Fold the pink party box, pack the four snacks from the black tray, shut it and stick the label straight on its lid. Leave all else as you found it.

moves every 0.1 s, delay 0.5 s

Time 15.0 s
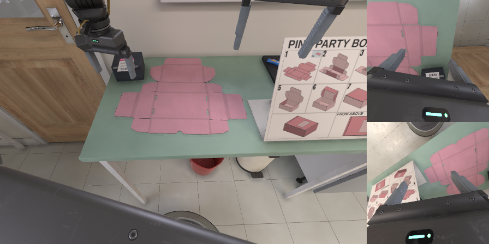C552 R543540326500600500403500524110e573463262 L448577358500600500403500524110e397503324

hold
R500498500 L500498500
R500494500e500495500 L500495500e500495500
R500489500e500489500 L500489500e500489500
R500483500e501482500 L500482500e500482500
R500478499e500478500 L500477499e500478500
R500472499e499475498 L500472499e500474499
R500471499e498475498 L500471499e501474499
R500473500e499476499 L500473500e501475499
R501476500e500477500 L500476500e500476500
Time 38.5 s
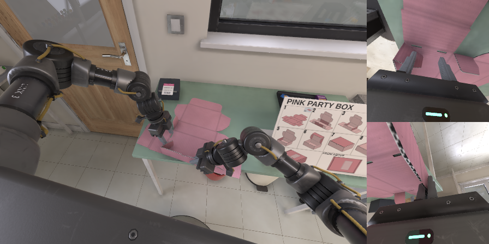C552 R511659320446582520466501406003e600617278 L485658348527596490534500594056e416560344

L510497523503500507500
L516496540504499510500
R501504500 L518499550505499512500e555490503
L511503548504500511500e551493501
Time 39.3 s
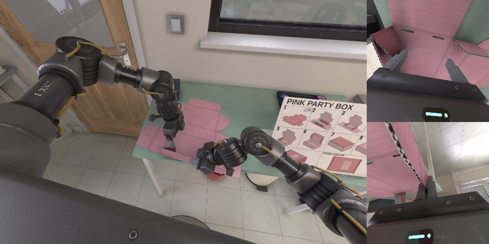C552 R511659320446582520467501405003e600617279 L496659351514599495534500594098e434559348

L483503501
L490498491
L493492486
L495487486
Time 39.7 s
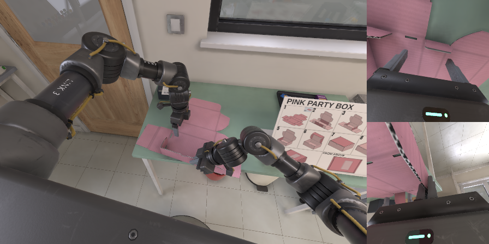C552 R510659320446582520467501406003e600617279 L497660367502600499533500594098e448557348

L495486487500500500497
L495486488499500500507
L495486486498500501505
L496486487
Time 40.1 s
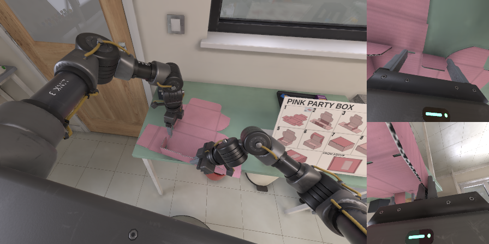C552 R511659320446582520467501406003e600617279 L490661368500600500534500594098e443558348

L496487486500500500490
L495490485500500500496
L493493484e492491500
L494496484500500500495e493495500
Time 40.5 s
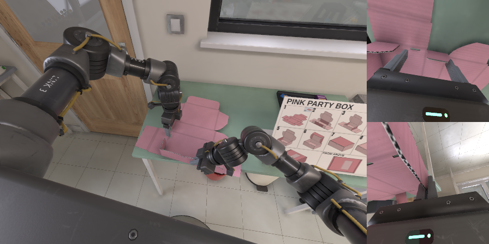C552 R511659320445582519468501405003e600617279 L488656363500600501534499594096e438554348

L494498484500500500490e493497500
L495500486
L495501487499500500486
L496502488
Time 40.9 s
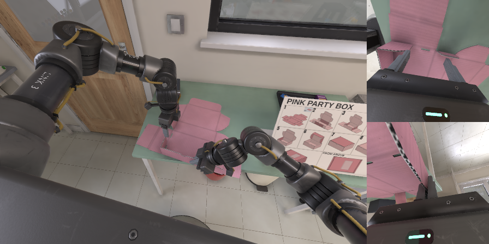C552 R511659320446582520467501406003e600617279 L486651358500600500533500594089e435551348

L497503490500500500497
L498503493
L498504495
L498506497
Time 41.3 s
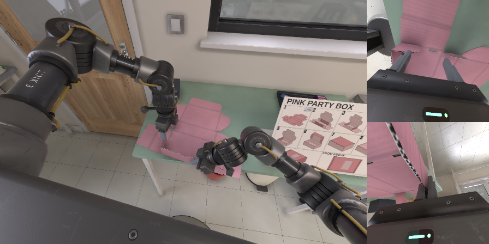C552 R511659320446582520467501406003e600617279 L484650352500600501533499594079e432549348

L498507498
hold
hold
L500495504500499500511
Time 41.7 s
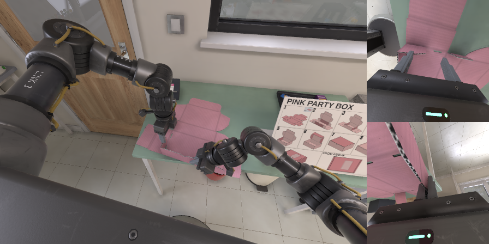C552 R511659320446582520467501406003e600617279 L483650348500600501533499594070e431550348

L502484512500498500522
L507482531
L511490547500499500525e516489501
L512504552e522502501
L511516546e524511502
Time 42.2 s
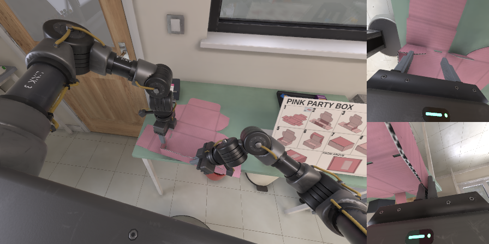C552 R511659320446582519468501405003e600617279 L483651348500600500533500594070e431550348

L506531527e518522500
L502539512
L500536501
L499525498
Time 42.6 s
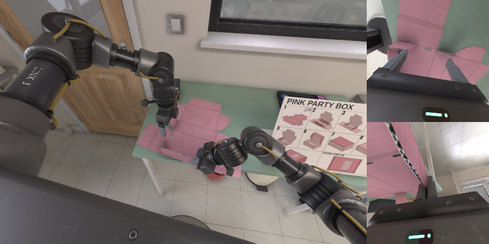C552 R511659320446582520467501406003e601617279 L485646357500600500531500595098e433547348

L499512497
L498504495
L498496493
L496491490
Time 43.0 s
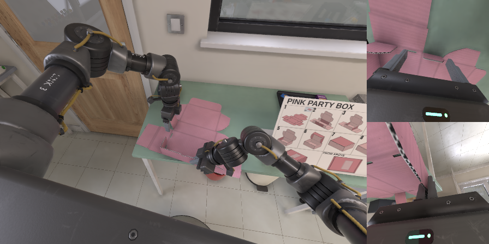C552 R511658320446582520467501406003e600617279 L488656369500600499531501595098e440552348

L496487488
L495486488499500500497
L495486487499500500506
L494487487
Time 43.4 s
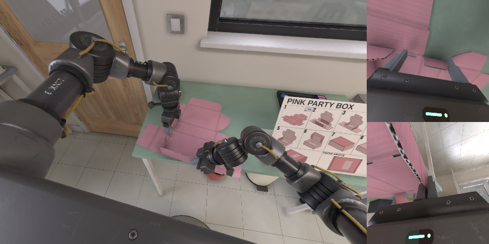C552 R511658320446582519467501406003e600617279 L487661368500600500531500595099e441557348

L496491489
hold
hold
hold
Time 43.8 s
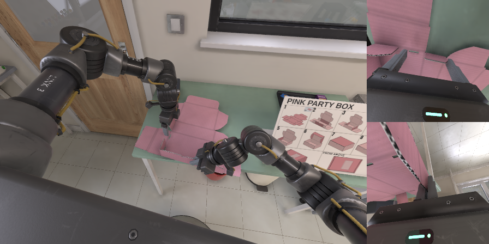C552 R511658320445582518469500405003e600617279 L486656364500600501531499595097e437554348

hold
hold
L508502506500501500505
L516504513
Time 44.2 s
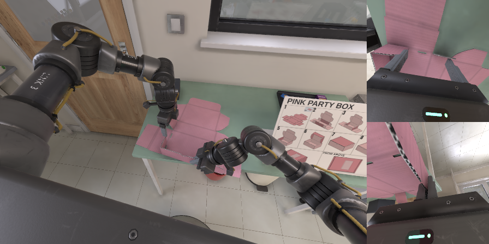C552 R511658320446582519468501405003e601617279 L485653361500600500531500595096e434552348

L519509519500501500500
L515512522
L504513517
L496510510
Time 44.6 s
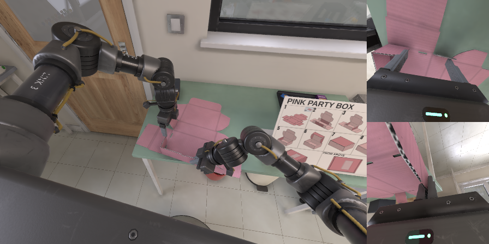C552 R511658320446582520467501406003e600617279 L485653361500600500531500595096e434552348

L491506502e495500500
L493503499
L496501499500500500503
hold
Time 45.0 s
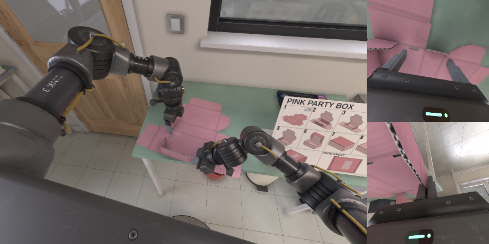C552 R511658320446582520467501406003e600617279 L491656368500600500532500595101e442554348

L500500500
L500500500500500500494
hold
hold
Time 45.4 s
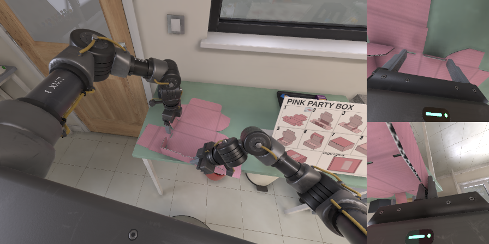C552 R511659320446582520467501406003e601617278 L489659369500600500532500595101e442556348

L500500500500500500505
hold
hold
L498500501500501500500
L496500501
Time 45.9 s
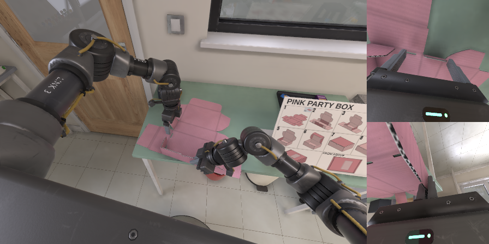C552 R511659320446582520467501406003e600617278 L488659369500600500532500595103e441556348

L495499499
L497498496
L498496494
L498495493
hold
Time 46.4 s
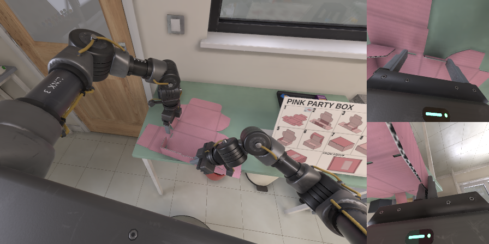C552 R511659320446582520467501406003e600617278 L488659369500600500533500594098e441556348

hold
hold
hold
L499499497
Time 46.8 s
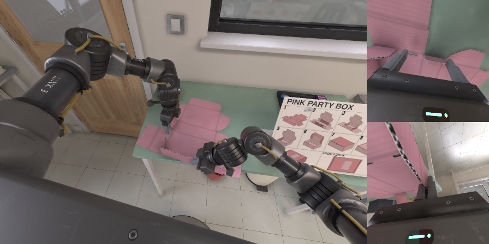C552 R511659320446582519468501405003e600617278 L487658367500600500533500594098e439555348

L498498495
L497496493
L496496492
hold
L498499497
hold
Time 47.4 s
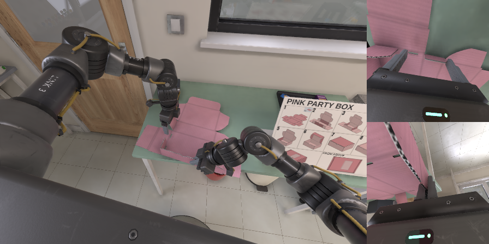C552 R511659320446582519468501405003e600617279 L486657367500600500533500594099e438554348

hold
hold
L503505506
L506508512499500501497
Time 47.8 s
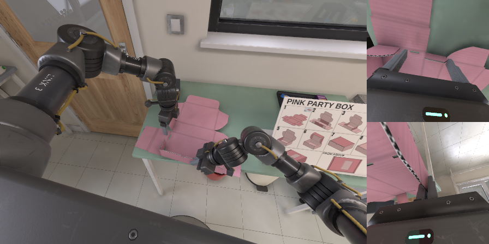C552 R511659320445582518469500405003e600617279 L485655365500600501533499594099e436553348

L508507515
L508499513500500500492
L505482509
L503468502500500499493
L498467486499500498500
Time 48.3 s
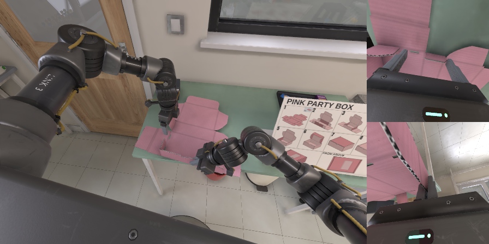C552 R511659320445582519468500405003e601617279 L486656366500600500533500594098e437553348

L493478469498500496500e471484499
L487491458498500494500e462492497
L486499456498500494497
L488508464498500495507
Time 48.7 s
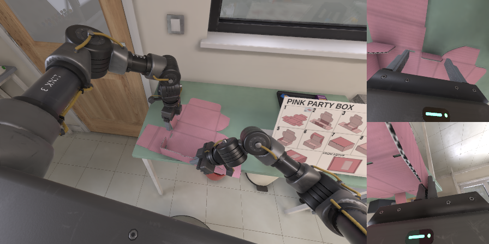C552 R511659320446582520467501406003e600617278 L488653370500600500533500594084e441553348

L492515473498501496500
L496516486498500498500
L498512495
L500508500
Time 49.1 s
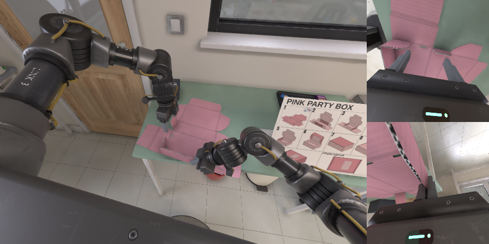C552 R511659320446582520467501406003e600617278 L486646361504600499533500594083e431547348

R500504499499500500519 L500506500
L500506500
hold
R500503500
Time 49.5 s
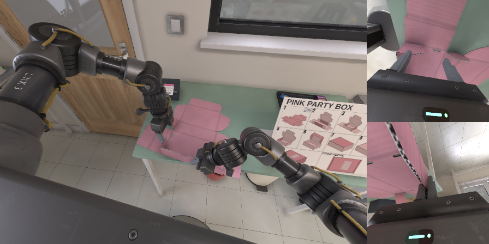C552 R511659320446582520467501406003e600618278 L483651350510599497533500594080e423551347

hold
hold
hold
hold
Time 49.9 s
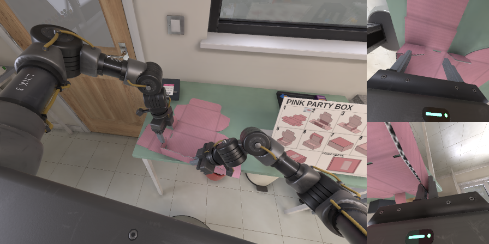C552 R511660320446582519467501406012e600618278 L483651350510599496533501594079e423552347

R498499501
R488497504499500497500e490490520
R475495508498500495500e480477538
R462496513498500493500e467471546
R457499515498500494494
R458501515
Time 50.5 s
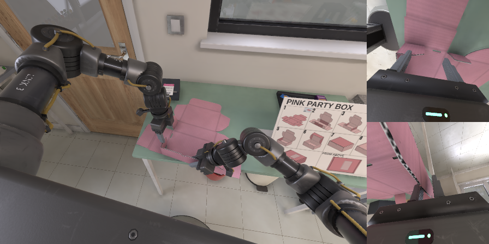C552 R511660320446582519467500406022e600618278 L483651350510599495533501594079e423552347

R465502512499500498478
R478502508
R489501504500500500500
R495502502
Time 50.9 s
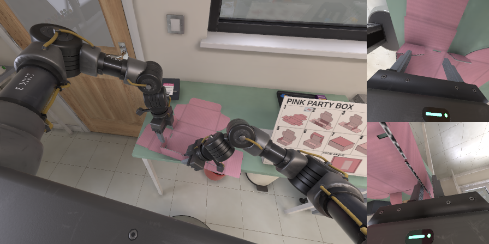C552 R501659323451585518467500406022e593611289 L483651350510599495533501594080e423552347

R497503501
hold
hold
hold
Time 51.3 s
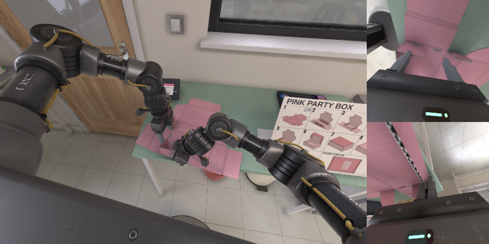C552 R490659327453587517466500406003e579608296 L483651350509599495533501594080e423552347

L501492506501501499504
L503481513501501499512
L507479531
L510489545501500499517e515490503
L513503549e523501503
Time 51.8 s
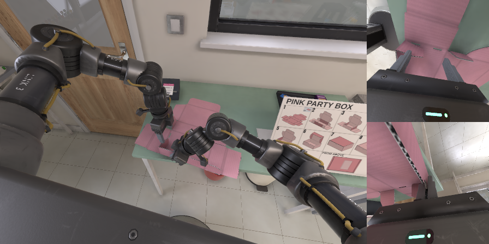C552 R489659328453587517466500406003e579608296 L482651350509599495533501594080e423552347

L511515544500500499500e525509504
L505529527
L501538511
L497534499
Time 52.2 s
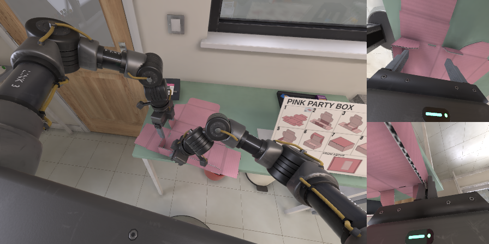C552 R489659328453587518466501406003e579608295 L484646356510599496534501594097e424549347

L497521494
L496508491
L496502489
L496496488
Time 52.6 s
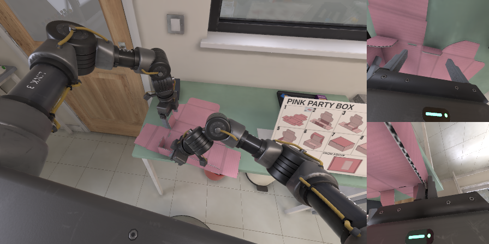C552 R489659327453587517466501406003e578608295 L487652370511599495534501594098e432551348

L495492488
L495489487
L494489487
L496492489
